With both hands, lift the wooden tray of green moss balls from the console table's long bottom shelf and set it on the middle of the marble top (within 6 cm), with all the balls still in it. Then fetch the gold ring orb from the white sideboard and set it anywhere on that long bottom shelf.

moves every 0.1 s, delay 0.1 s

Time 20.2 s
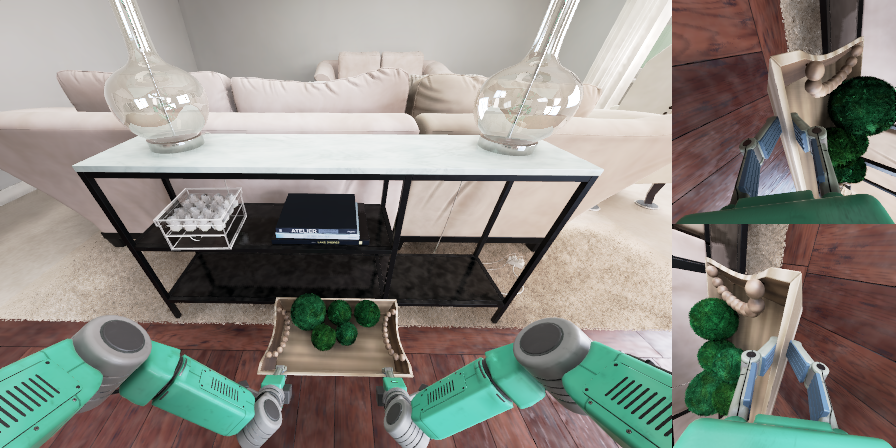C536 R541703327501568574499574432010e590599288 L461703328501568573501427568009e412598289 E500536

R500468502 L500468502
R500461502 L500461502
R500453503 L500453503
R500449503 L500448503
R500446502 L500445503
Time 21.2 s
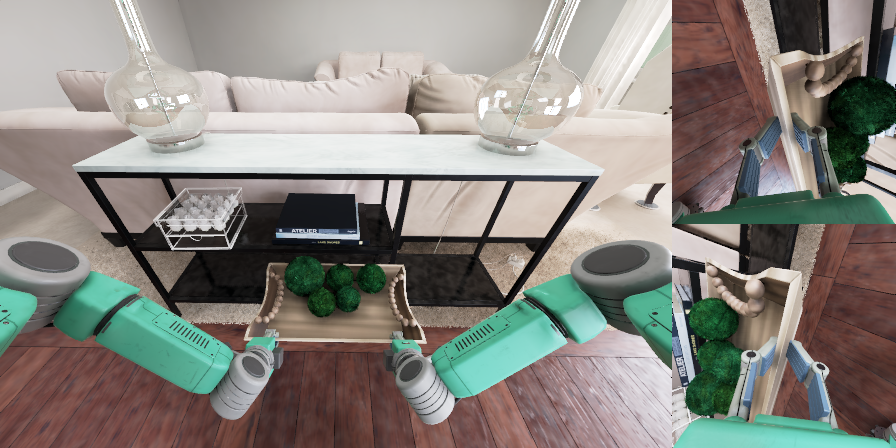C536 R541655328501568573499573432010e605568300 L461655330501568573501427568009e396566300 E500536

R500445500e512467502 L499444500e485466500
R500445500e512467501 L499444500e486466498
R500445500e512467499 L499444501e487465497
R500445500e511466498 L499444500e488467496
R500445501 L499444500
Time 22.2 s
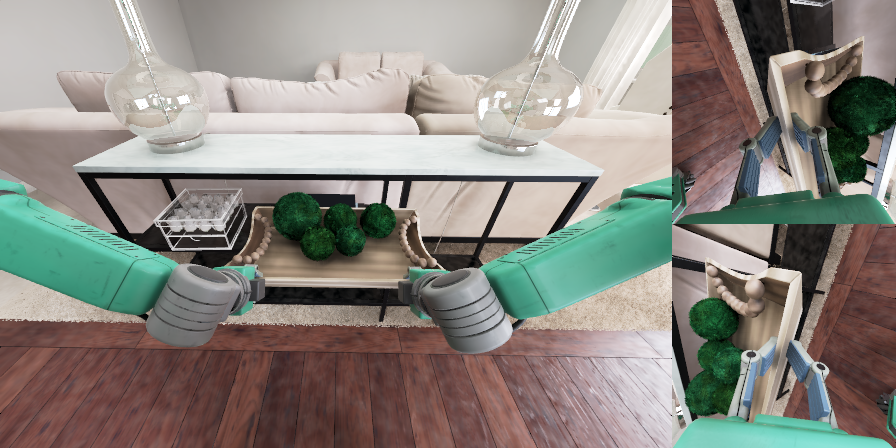C536 R541597328501568573499573432010e617529298 L461597330501569573501427569009e384526296 E500536

R500443500e509469487 L500443500e491468484
R500445500e508471486 L500444500e491471483
R500445501e507472485 L499443501e492474481
R500444501e507474484 L500443501e493475481
R501445505e505477485 L500445505e494478482
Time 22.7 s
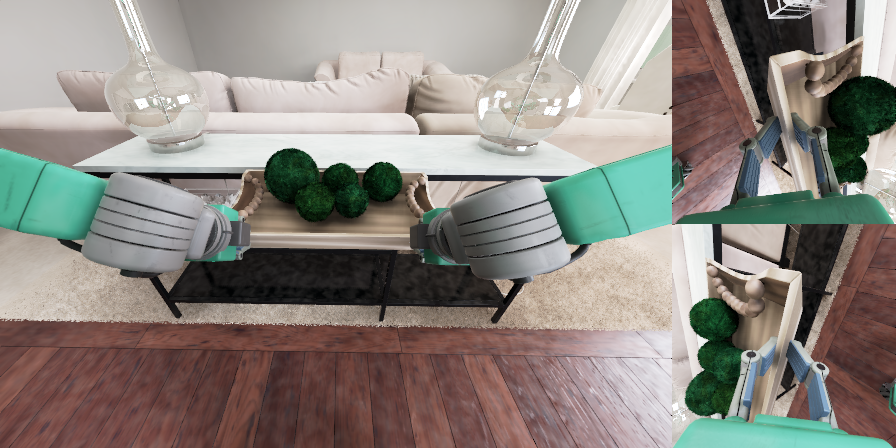C536 R540568329501568573499573432010e621512290 L461568330501569573501427569009e379509287 E500536

R500450513e503482488 L500450513e496483486
R500467529e500494496 L500466529e500494495
R500484544e497504504 L500483544e505504505
R501495552e493510510 L500495552e509509511
R501498553e490511512 L500498553e511510514
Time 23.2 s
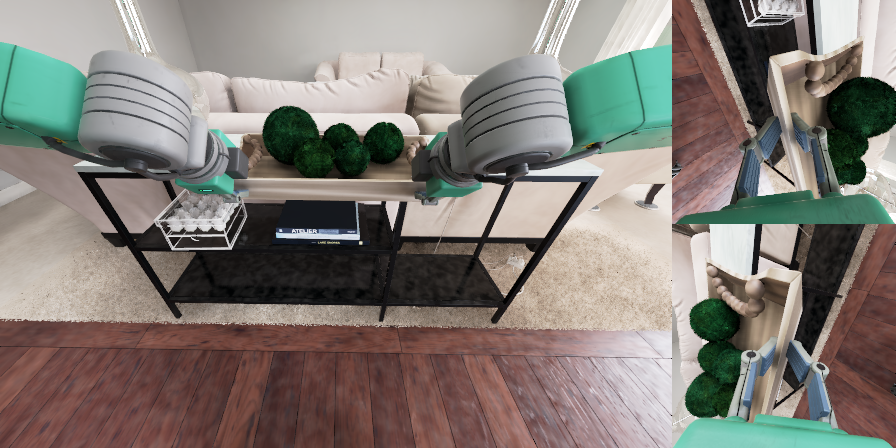C536 R540551344501568573499573432010e622504285 L461551345501569573501427569009e379502282 E500536

R501499552e488511513 L500498552e514511516
R501499552e486511514 L501498552e516511517
R501500552e483512515 L500499552e518511517
R500500551e480512516 L500499551e520512518
R500500551e478512517 L500499552e523513519
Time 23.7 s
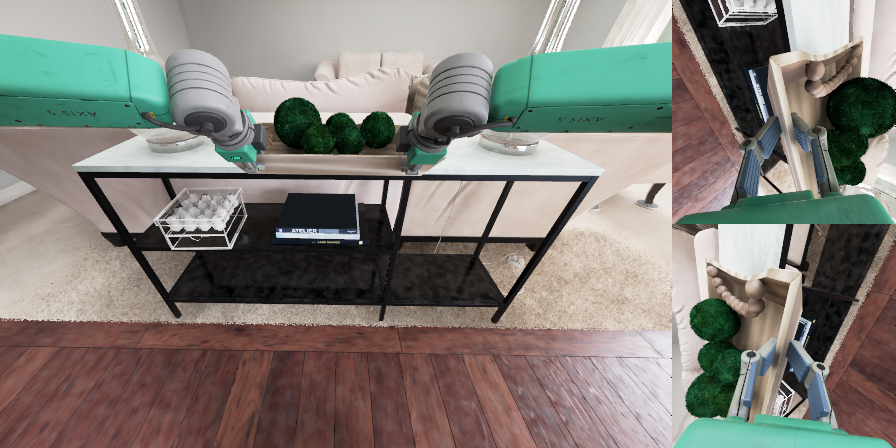C536 R541552373501569573499573431010e616509292 L461552374501569573501427569009e387506290 E500536

R500499551e475513517 L500499552e526512520
R501499550e472514517 L501499550e527515520
R501499548e472515517 L501498547
R500500542e472515516 L500499542
R500501536e472515514 L500500536
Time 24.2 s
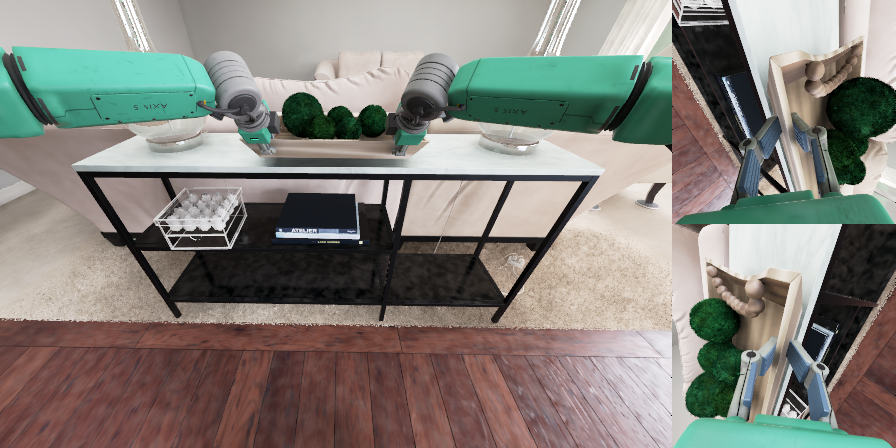C537 R541553400500569573499573431010e603515299 L461553401501569572501428569009e400512299 E500536

R500504528e476515512 L500504528
R501508520 L501507521
R500511512 L500510513
R500512507 L500512506
R499510503 L500509502
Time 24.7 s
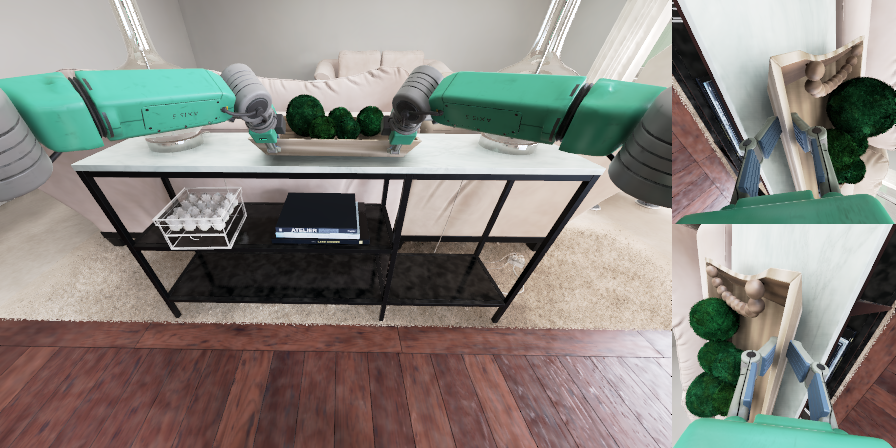C537 R541558412500568573499573432010e593520304 L461558414502568573501427568009e411519304 E500536

R500505500 L500504500
L500500499501500500500
hold
hold
hold
R500501499500500500520 L501498499500500501520
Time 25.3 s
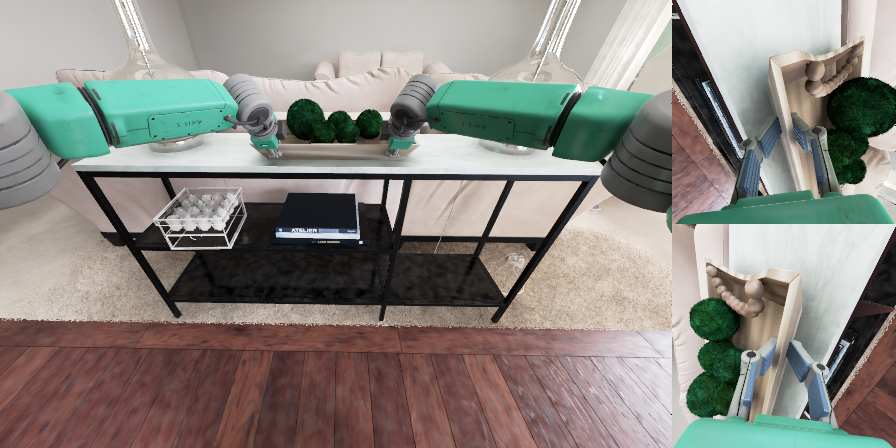C537 R541560413501567574499574433010e592522305 L461561415502568573500427568009e411521305 E500536

hold
hold
hold
hold
L500498498
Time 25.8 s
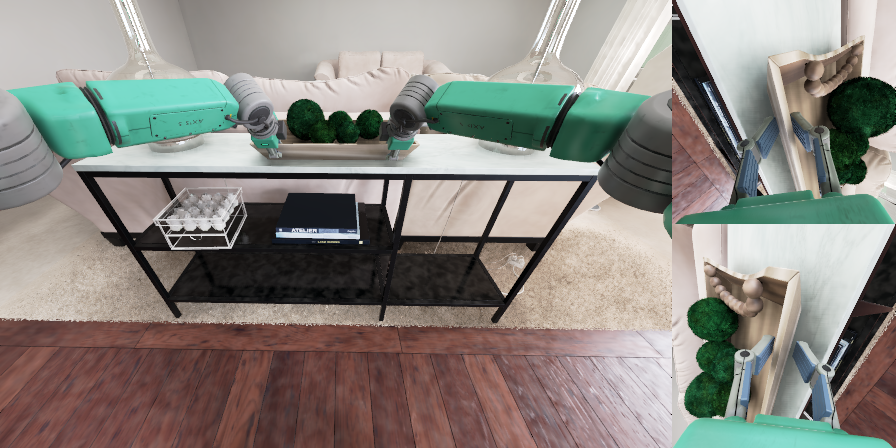C537 R541561414501568574499574432030e591522305 L461561415502568573501427568027e412521305 E500536

hold
hold
L500499499
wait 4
R501498498 L500498498
L499498497
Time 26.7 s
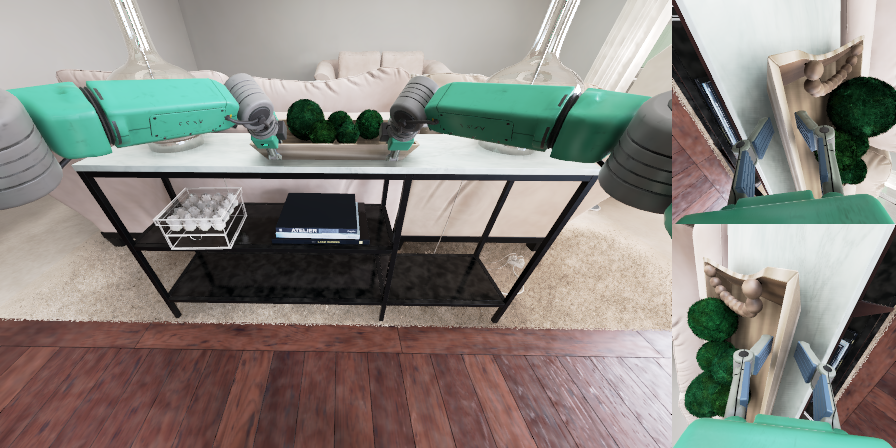C536 R541561414501567574499574433030e592523305 L461561415502568573501427568029e412521305 E500536

R500498498
hold
hold
hold
R500493496 L500494496
R500488493 L500489492
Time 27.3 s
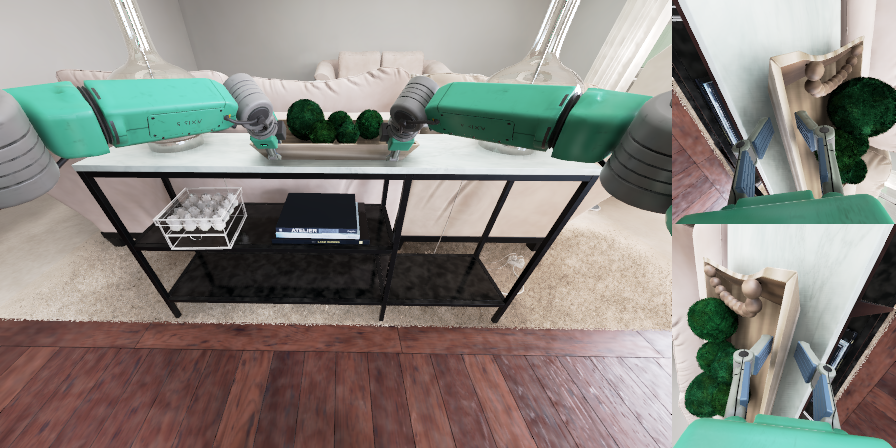C536 R541561413501567574499574433030e592522305 L461561414502568573501427568029e411521305 E500536

R501479487 L500479487
R501473484499500499503 L499474482500500500503
R503471482499500497503 L496475473
R506473483498499495505 L492483466500500500505
R510478484497498493500 L488492458
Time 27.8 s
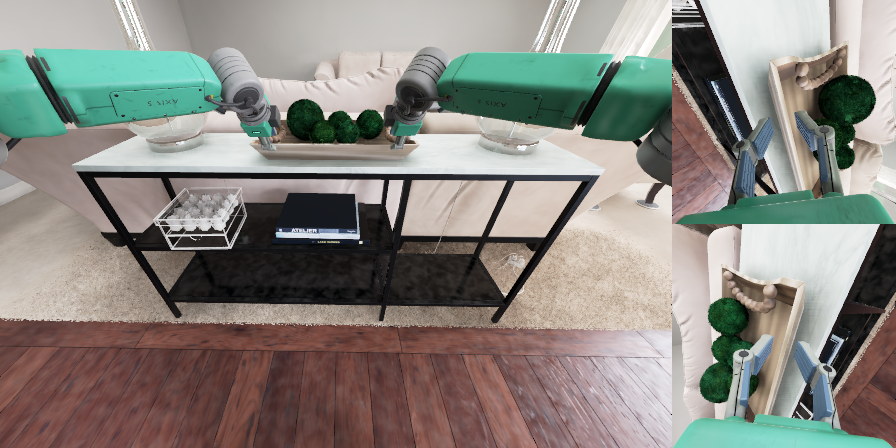C536 R542549406503568573501573432033e596515302 L460550404502568574501426568029e405514301 E500536

R514482486496497490504 L484499451499500500509
R516484486496497489500 L483503448
R515484486496497489503 L483505447499500500503e463499479
R515484487496497488500 L483505447e465501478
R515484487496497488504 L483505448499500500504e468501477
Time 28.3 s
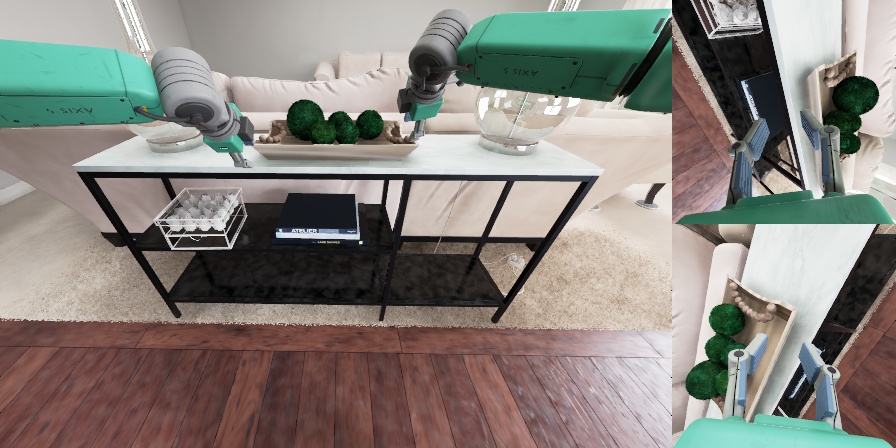C536 R550540399512572569519566428042e599508298 L452551378502568574501426568041e384509289 E500536

R516485486496498488500 L483505447e470502476
R517484486496498489504 L483505447499499501504e471504476
R516484487496497489500 L483506448
R516484487496497488500 L483510451
R516484487496497488500 L484524460
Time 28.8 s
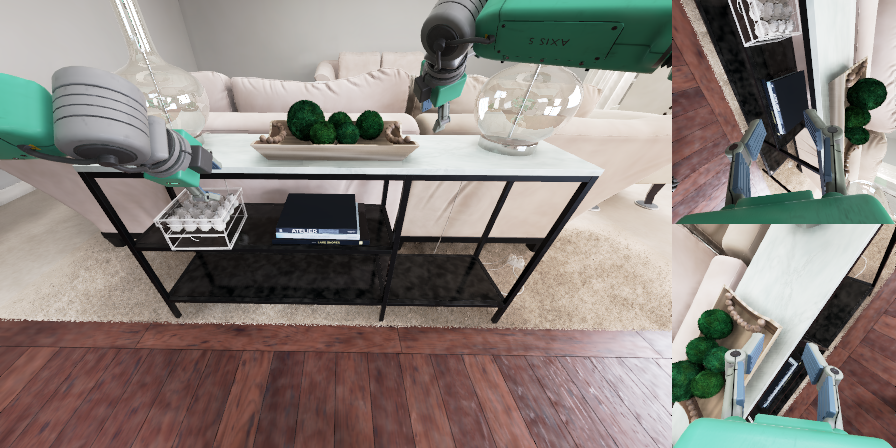C536 R558533392524573564536555425050e602501295 L442554350501567574501426567049e367510275 E500536

R515485487496497489504 L486539471499500500504
R515487488497498490500 L489548481
R514487489497498491500 L490551486
R513486489497498491500e502496497 L490551488e491530501
R513487489497498491504 L490551489500500500504
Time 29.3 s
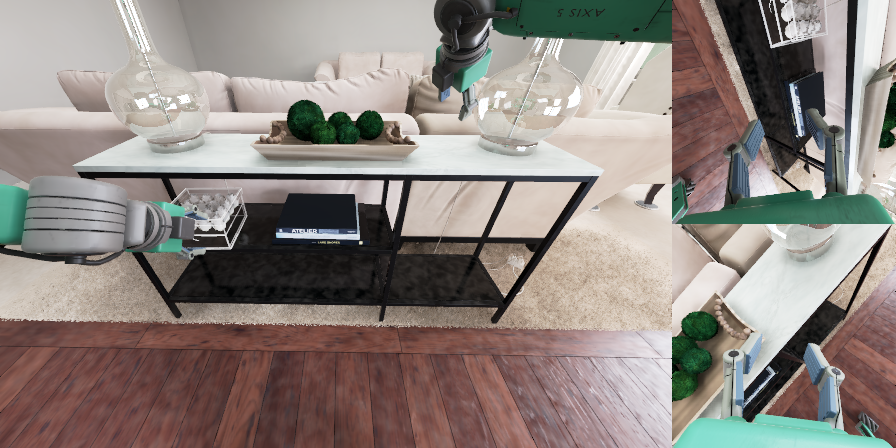C536 R566525386535571561550541424054e604496291 L435578338501568573501427568053e358520269 E500536

R513488489497498491500 L490551489
R514487489497498491500 L490551489
R514487489496498491500 L490551488
R513487490497498491503 L490551489500500500503
R513487489497498491500 L490550489e498530500
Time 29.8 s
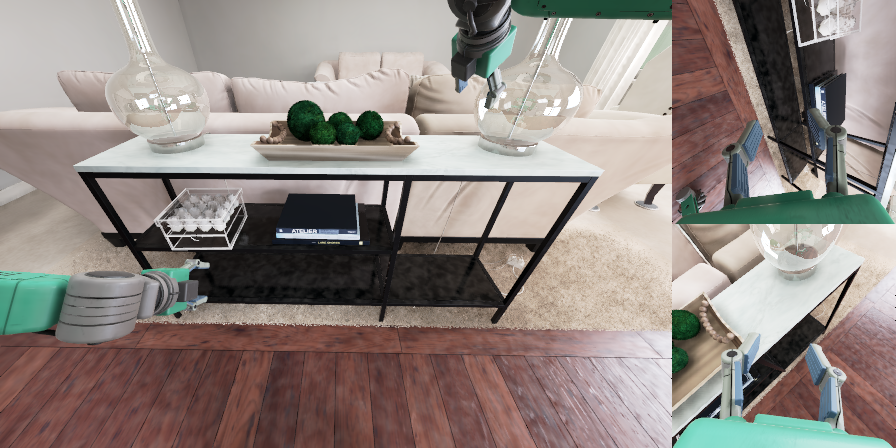C536 R573519380545568559559527424060e606492287 L429607332501568573501427568060e354536269 E500536

R513487489497498491500 L490550488
R513487489497498491500 L490550488
R513487489497498491504 L491551489500500500504
R514487489497498491500 L491551489
R513487489497498491500 L490549489
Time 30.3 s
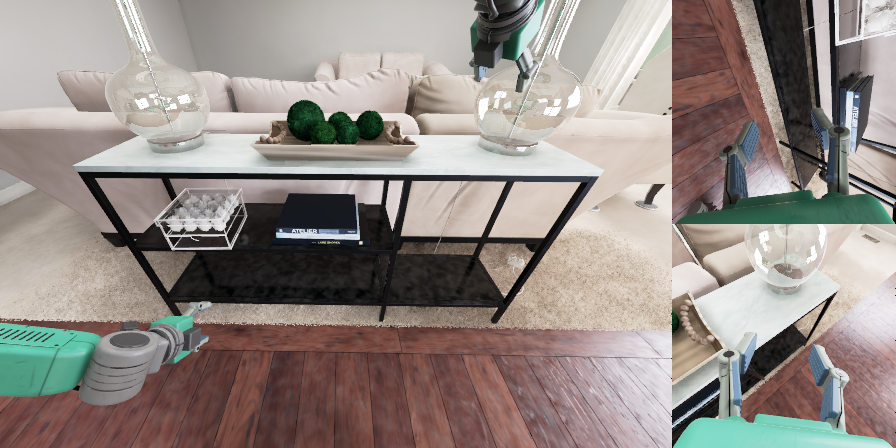C536 R579513375553562557566512426065e609488283 L424636327501568573501427568064e354550269 E500536

R512488490497498492500 L492542491
R509491492498498493500 L493535492e504522499
R507493495499499496500 L496523494e503514500
R505495496499500498500 L497513496e503508501
R503497497499500499500 L499504498
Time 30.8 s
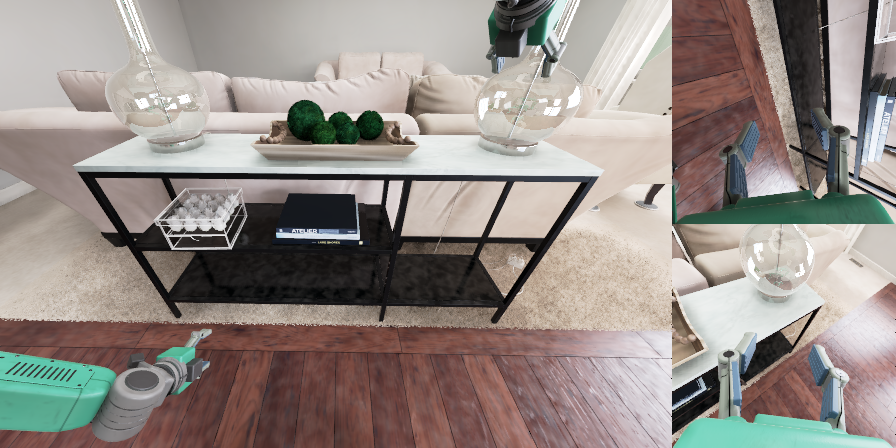C536 R584508371559558557569501428065e611486279 L420655323502568573501426568064e357562270 E500536

hold
R501499499
L501498500
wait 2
L500498500
R502499499 L500498501
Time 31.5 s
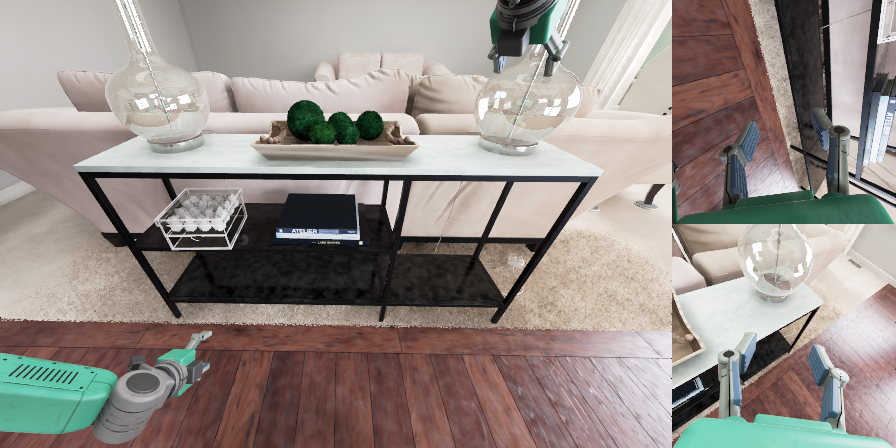C536 R584508371559558556569500428065e611485279 L420656322501568573501427568064e357563270 E500536

hold
R501499499 L501498500
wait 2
B500500501
B500501503
B500502507
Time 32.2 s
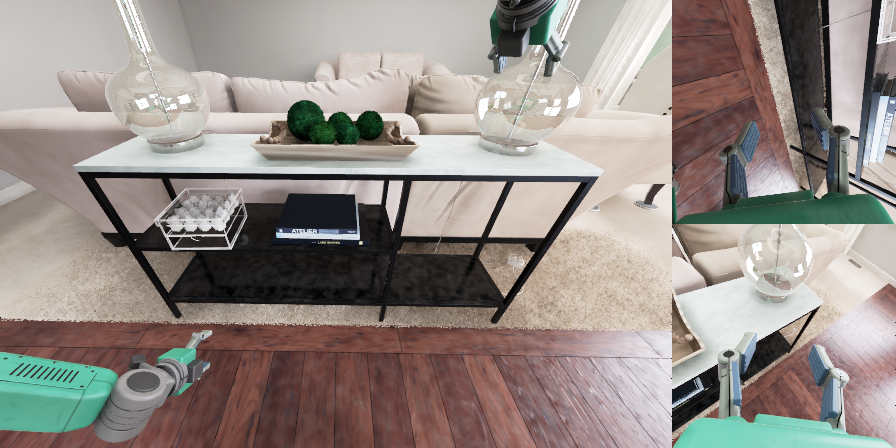C536 R584508371559558556569500428065e611485279 L420656323501568573501427568064e357563270 E500536

B500504511
B500505515
B500505518
B500506522
B500507526
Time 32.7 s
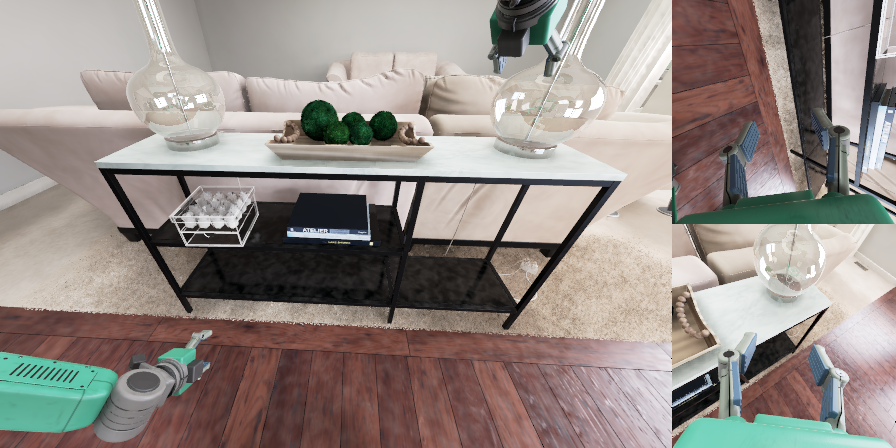C536 R584508371559558556569500428065e611485279 L420656323501568573501427568064e357563270 E500536

B500509529
B500510533
B500511536
B500511540
B500512543
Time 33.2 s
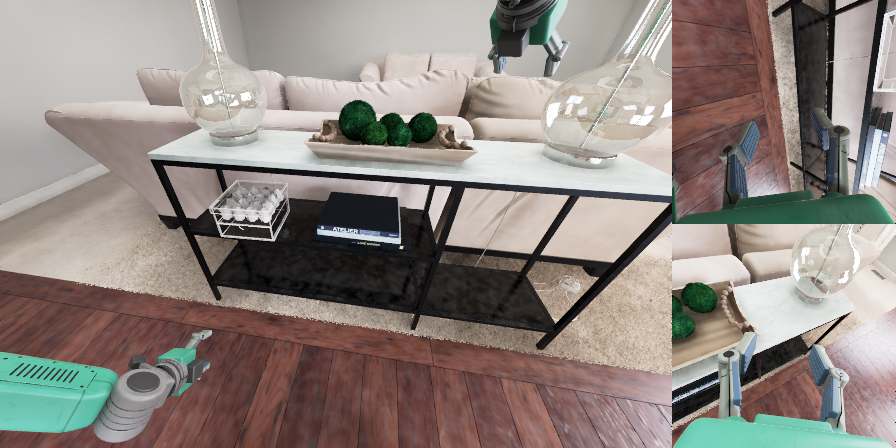C536 R584508371559558556569500428065e610485279 L420656323501568573501427568064e357563270 E500536

B500513546
B500514549
B500515553
B500516556
B500517559
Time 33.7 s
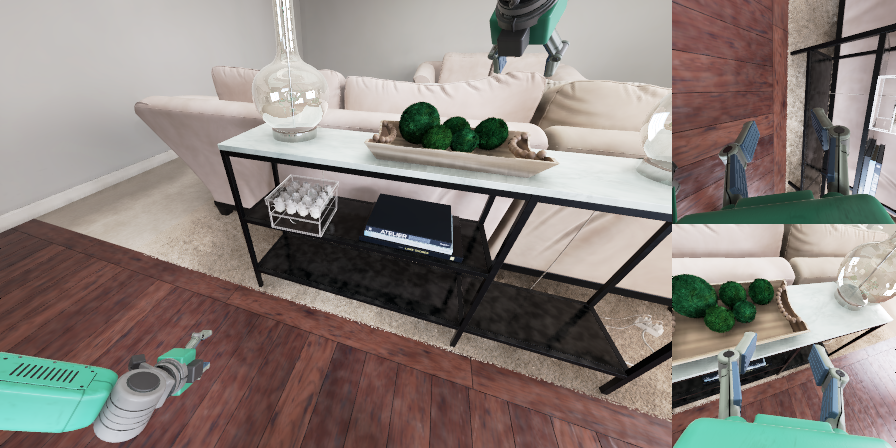C536 R584508371559558556569500428065e610485279 L420656323501568573501427568064e357563270 E500536

B499518561
B499519564
B499519566
B500519568
B500520571
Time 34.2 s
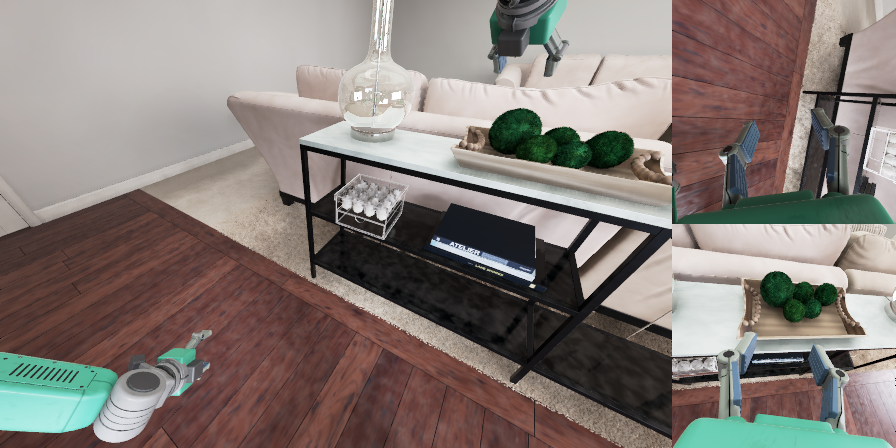C536 R584508371559558556569500428065e611485279 L420656323501568573501427568064e357563270 E500536

B499521573
B499522575
B499522577
B499523579
B499523580
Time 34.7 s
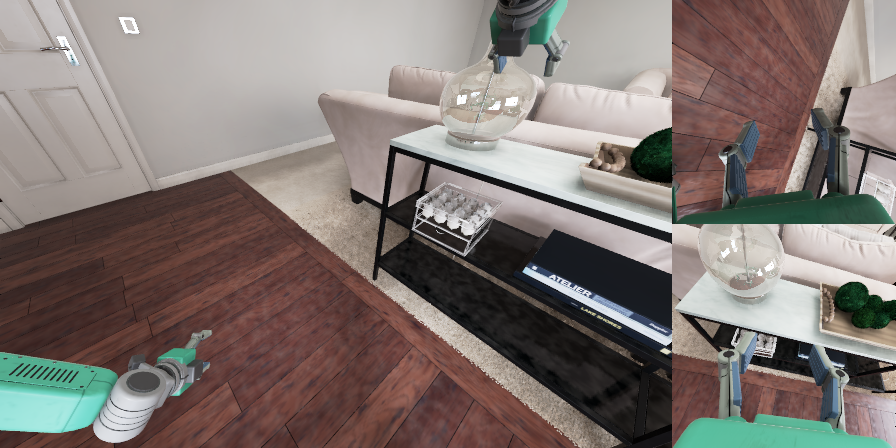C536 R584508371559558556569500428065e611485279 L420656323501568573501427568064e357563270 E500536

B499523582
B499524583
B499524584
B499525585
B499525586
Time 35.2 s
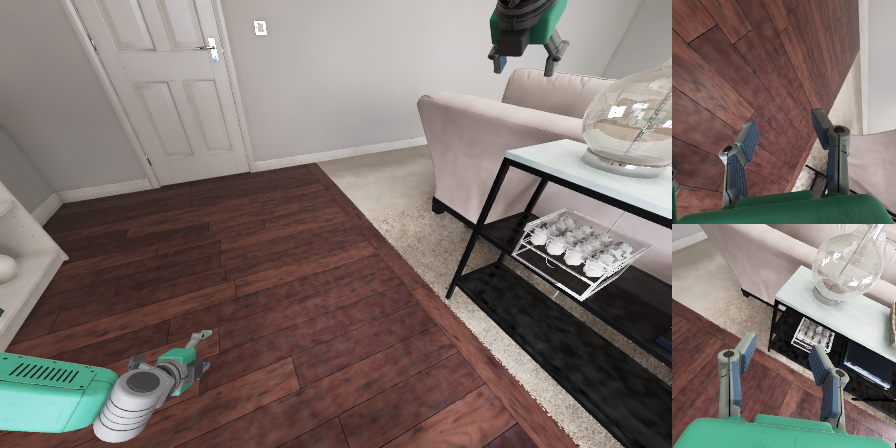C536 R584508371559558556569500428065e610485279 L420656323501568573501427568064e357563270 E500536

B499525587
B499525587
B499525587
B498525587
B498525588
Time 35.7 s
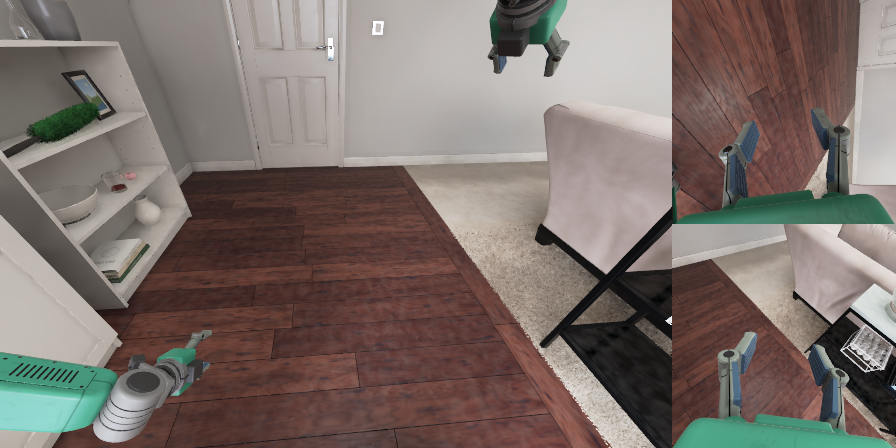C536 R584508371559558556569500428065e611485279 L420656323501568573501427568064e357563270 E500536

B499525588
B499525587
B499525586
B499524586
B499524586
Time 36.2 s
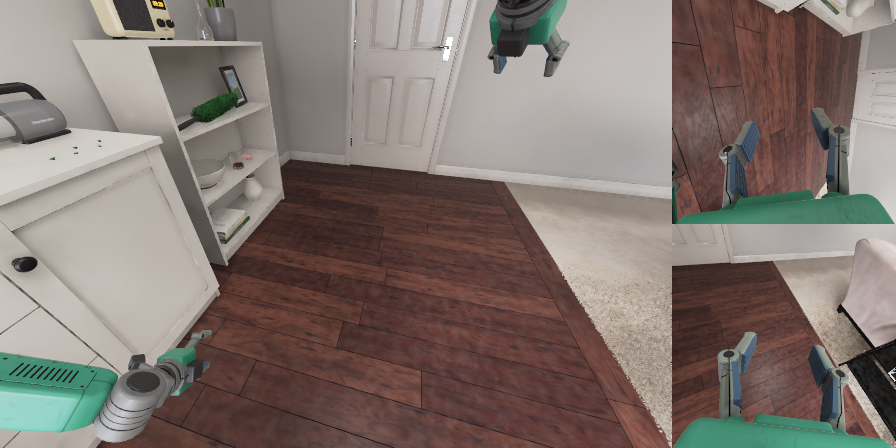C536 R584508371559558556569500428065e611485279 L420656323501568573501427568064e357563270 E500536

B499524584
B499524582
B499524581
B499523580
B499522579
